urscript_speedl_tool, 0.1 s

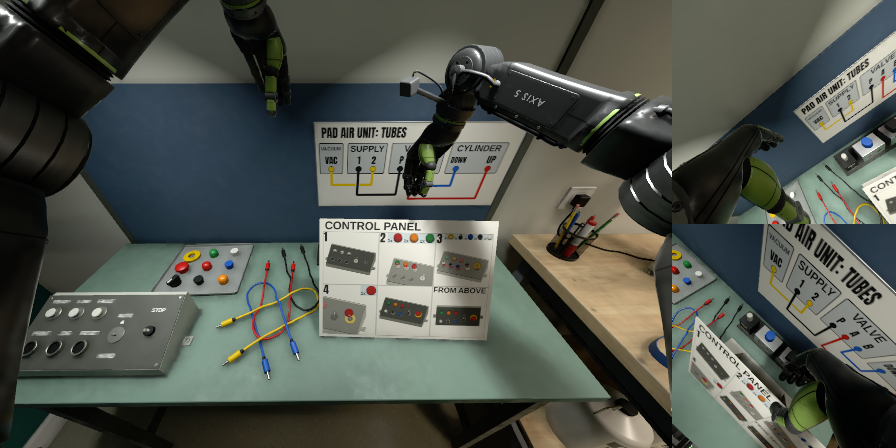R 182 240 439, -3 89 -46, -19 45 87, 35, tips 16 27 123, 21 75 125, 4 79 125, -12 83 122, -27 85 109. L -107 73 470, 0 100 0, -1 0 -100, 96, tips 15 12 123, 21 -106 124, 4 -106 125, -13 -107 122, -28 -104 102. Base. Head 0 37. Camera 577, 0 60 80, 100 0 0

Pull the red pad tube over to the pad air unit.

speedl(in_tool([-0.016, 0.087, 0.090, 0.00, 0.00, 0.00]), a=5) # right
rq_move(109) # right
set_thumb([0.000, 0.000, 0.000]) # right
set_index([0.000, 0.000, 0.000]) # right
set_middle([0.000, 0.000, 0.000]) # right
set_ring([0.000, 0.000, 0.000]) # right
set_little([0.000, 0.000, 0.000]) # right
speedl(in_tool([0.000, -0.006, 0.002, 0.00, 0.00, 0.00]), a=5) # left
rq_move(0) # left
set_thumb([0.000, 0.000, 0.000]) # left
set_index([0.000, 0.000, 0.000]) # left
set_middle([0.000, 0.000, 0.000]) # left
set_ring([0.000, 0.000, 0.000]) # left
set_little([0.000, 0.000, 0.000]) # left
set_base([0.000, 0.000, 0.00])
set_head([0.00, 0.00])
